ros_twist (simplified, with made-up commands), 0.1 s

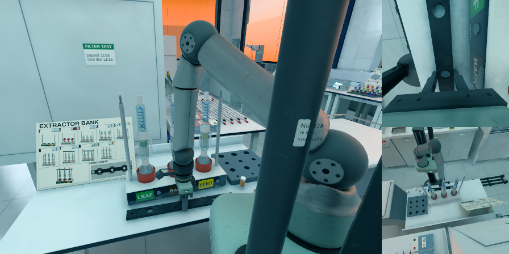R 299 296 17, 0 0 -100, 97 24 0, 40. Base. Camera -281 272 569, 93 0 -36, 0 -100 1

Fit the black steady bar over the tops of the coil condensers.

twist: {linear: {x: -0.013, y: 0.000, z: 0.173}, angular: {x: 0.00, y: 0.00, z: 0.00}}
gripper: {position: 0.030}
cmd_vel: {linear: {x: 0.000, y: 0.000}, angular: {z: 0.00}}
